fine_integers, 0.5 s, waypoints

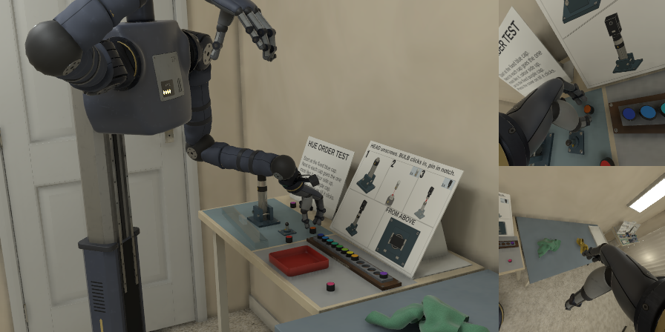R 449 -285 604, 0 0 -100, 100 0 0, 96, tips 15 -12 123, 21 106 124, 4 106 125, -13 107 122, -28 104 102. L 380 350 35, 0 0 -100, -40 -92 0, 29, tips 15 -24 125, 23 -69 126, 6 -69 126, -10 -40 66, -21 -39 60. Base. Camera 944 -1421 705, -38 89 -25, 92 39 -4
44897,-28470,60445,-22214,-22213,4,9600,1493,-1202,12307,2112,10564,12424,394,10632,12533,-1255,10667,12163,-2815,10435,10223,37980,35040,3530,-30734,6348,-14,2938,1530,-2447,12452,2349,-6891,12568,649,-6881,12559,-996,-4022,6593,-2142,-3867,5980,0,0,0

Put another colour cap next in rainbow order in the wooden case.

44910,-28475,60438,-22213,-22215,10,9600,1492,-1200,12307,2112,10562,12425,393,10631,12533,-1256,10666,12164,-2815,10434,10224,38025,35051,2013,-30731,6350,-33,1585,1579,-3512,12225,2335,-6403,12449,648,-6236,12375,-1003,-4052,6521,-2101,-3979,5858,-4,2,3
